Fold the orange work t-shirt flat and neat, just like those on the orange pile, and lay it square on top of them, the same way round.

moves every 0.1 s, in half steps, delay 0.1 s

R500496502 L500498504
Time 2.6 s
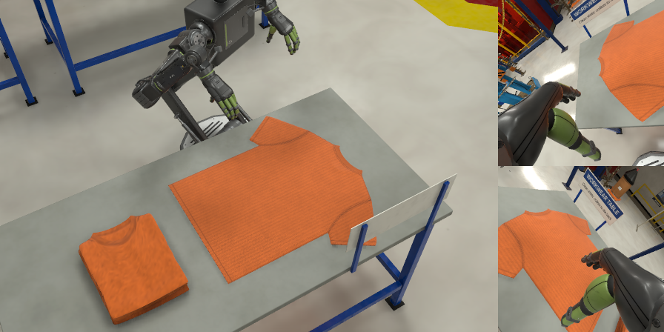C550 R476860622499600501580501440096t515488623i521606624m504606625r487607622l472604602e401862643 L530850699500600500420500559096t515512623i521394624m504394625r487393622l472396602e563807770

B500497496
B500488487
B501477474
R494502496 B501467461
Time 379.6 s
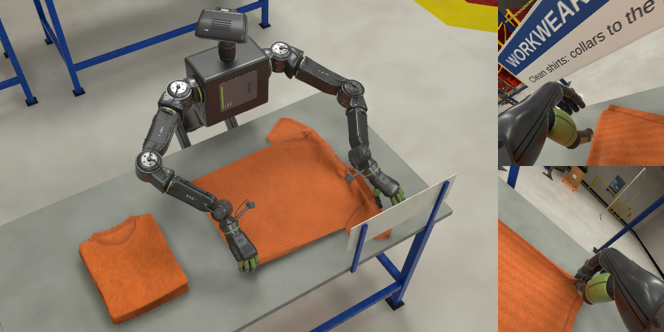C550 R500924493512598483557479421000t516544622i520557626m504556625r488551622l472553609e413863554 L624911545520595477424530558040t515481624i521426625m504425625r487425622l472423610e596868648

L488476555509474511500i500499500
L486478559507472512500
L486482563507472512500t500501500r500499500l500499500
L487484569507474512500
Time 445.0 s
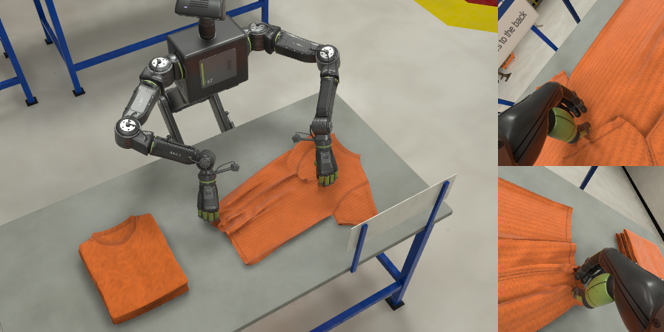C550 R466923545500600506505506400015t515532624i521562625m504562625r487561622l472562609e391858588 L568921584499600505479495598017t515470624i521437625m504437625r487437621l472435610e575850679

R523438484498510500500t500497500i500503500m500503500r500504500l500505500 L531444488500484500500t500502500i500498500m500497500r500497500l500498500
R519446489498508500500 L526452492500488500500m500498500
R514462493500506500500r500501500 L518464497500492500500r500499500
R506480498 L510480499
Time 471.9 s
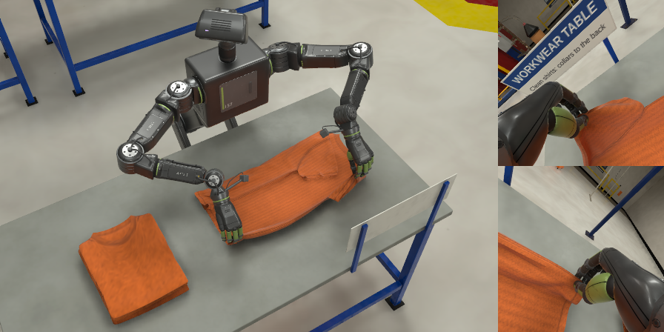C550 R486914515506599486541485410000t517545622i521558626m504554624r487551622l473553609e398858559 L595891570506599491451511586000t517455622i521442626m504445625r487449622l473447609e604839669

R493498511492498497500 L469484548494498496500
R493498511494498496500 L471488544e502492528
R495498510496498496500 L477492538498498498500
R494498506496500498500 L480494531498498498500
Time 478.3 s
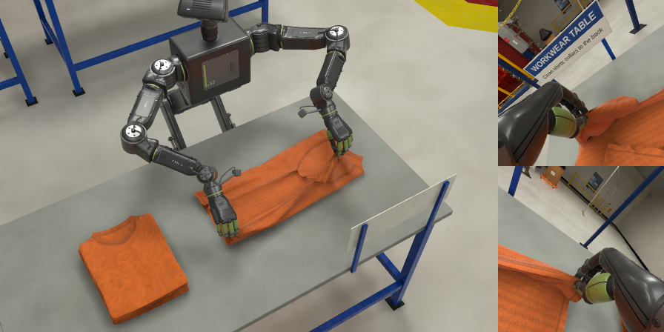C550 R483914520514595473543470415000t517545622i521559626m504554624r487551622l473553609e396861585 L580890593511598483446521582000t517455622i522442626m504445625r487449622l473447609e585839695

R491504515492498497500 L471526544498492496500
R491504515492498495500 L473528542496492496500
R491504513492496495500 L475528540496492498500
R491506515492496495500t500513494 L477530538496492498500
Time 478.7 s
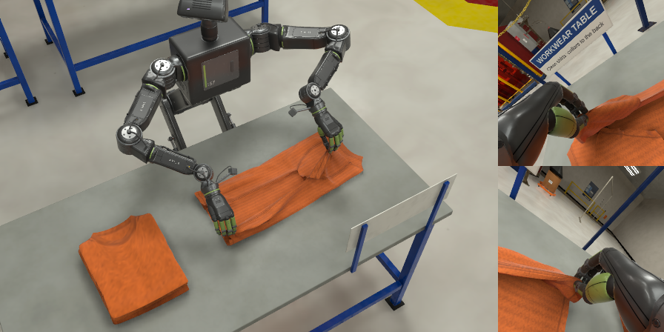C550 R481915522517593467543463418000t517545622i521559626m504554624r487551622l473553609e392864586 L574895602515597480442525578000t517455622i522442626m504445625r487449622l473447609e587842699

R491506513492498495500 L476534534498492496500
R491508513492498497500 L478534532498492496500
R491510513492498497500 L480534529496492496500
R491510511492498495500 L482536527496492496500
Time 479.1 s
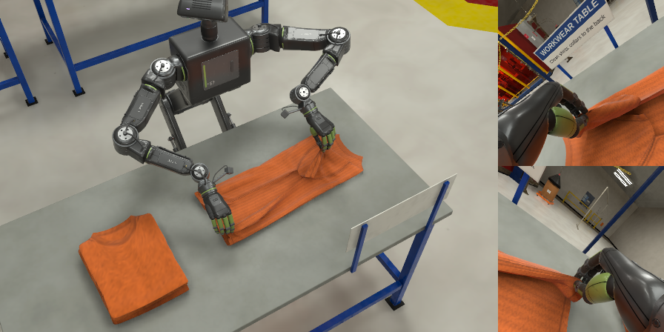C550 R479917525522590461543456422000t517545622i521559626m504554624r487551622l473553609e387868589 L569904610519596478437529572000t517455622i522442626m504445625r487449622l473447609e587847700

R493508513492496495500 L484538523496492496500i499513495e497518484
R495508510492498497500 L489534517498494498500
R494508506494498496500 L493528511498494498500
R496506506496498496500 L495522508
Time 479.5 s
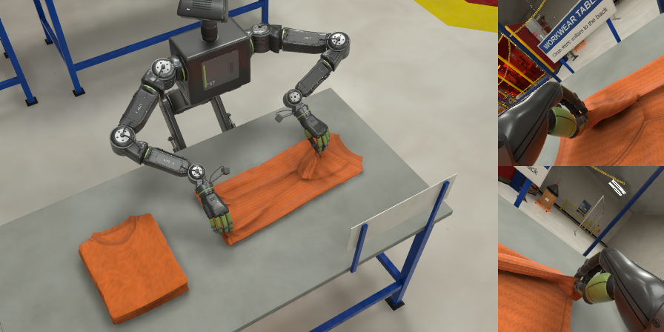C550 R478920527525586456543450425000t517545622i521559626m504554624r487551622l473553609e384871590 L566912614523595477434532568000t517455622i522442626m504445625r487449622l473447609e587851697

R498504504 L494516506498496498500
R500502504498500498500 L496512504
L498506504
R498498502498500500500
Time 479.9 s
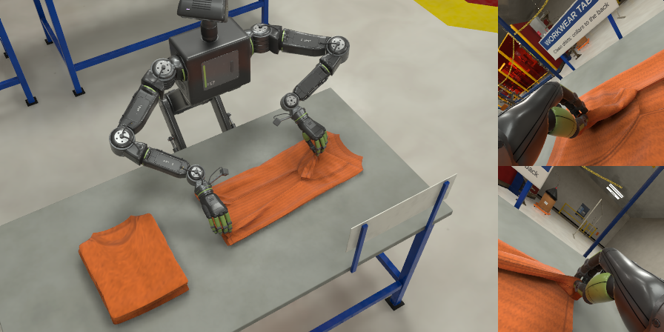C550 R478921527527585455543447426000t517545622i521559626m504554624r487551622l473553609e384873591 L565915615524594476433534566000t517455622i522442626m504445625r487449622l473447609e587853696

R498498502
hold
hold
hold
R500498502 L500502502
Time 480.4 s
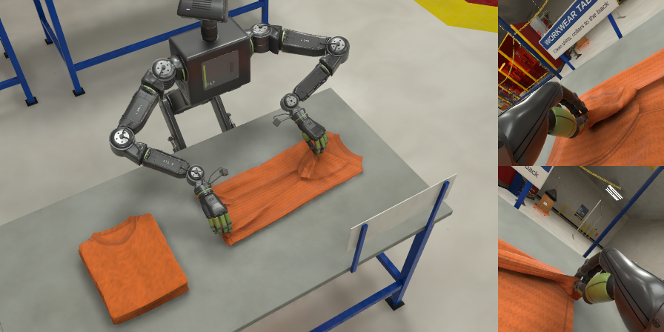C550 R478921527527585454543447427000t517545622i521559626m504554624r487551622l473553609e383873591 L565915615524594476433534566000t517455622i522442626m504445625r487449622l473447609e587853696

R500500504 L498504504500498500500
R498502504496500498500 L496508504500496500500
R498504504 L492510507500496500500
R496506506494500496500e498504502 L493512509500494500500
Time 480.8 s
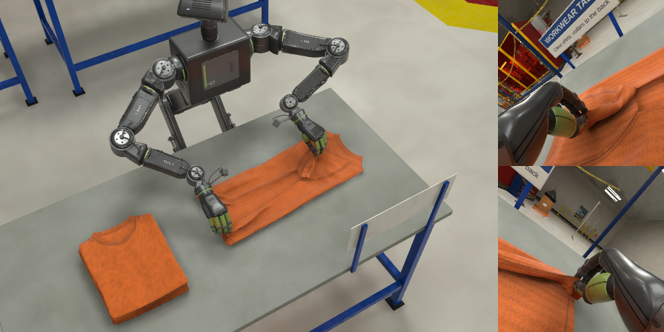C550 R478921528528584453543445428000t517545622i521559626m504554624r487551622l473553609e383874591 L565917616525594477432534565000t517455622i522442626m504445625r487449622l473447609e586854695

R497506508494500494500e496506504 L491514511498494500500
R495506508494500496500 L489514511500494500500
R494506506494500496500 L489510513500494500500
R495506508494500496500 L487508513500492500500
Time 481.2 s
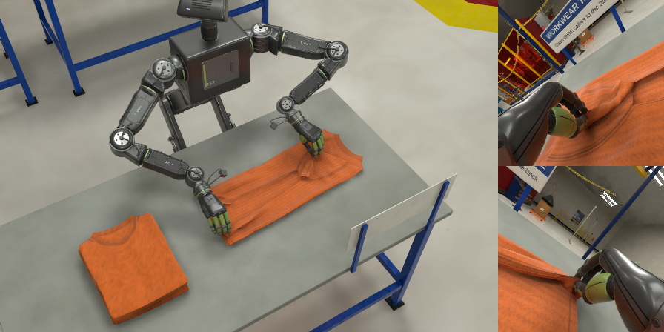C550 R477923529530581449541441430000t517545622i521559626m504554624r487551622l473553609e382875592 L562920618526594478429534562000t517455622i522442626m504445625r487449622l473447609e586857692

R495504508494500496500 L485508513500494500500
R497502508494500496500 L487506513500494500500
R497502508494500496500 L491504513
L493502511500496500500
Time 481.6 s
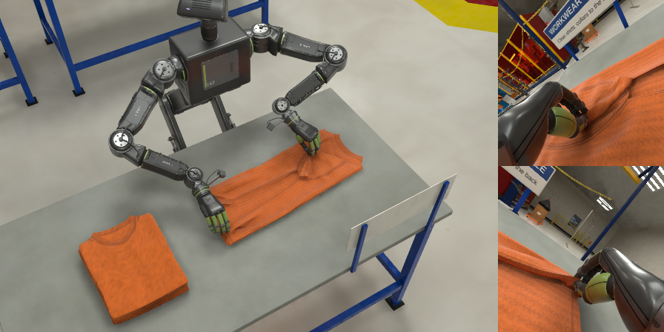C550 R476925530533577445539436434000t517545622i521559626m504554624r487551622l473553609e381878594 L559922620527594479426534558000t517455622i522442626m504445625r487449622l473447609e584859690

R498498504 L494500506
R498498504
hold
hold
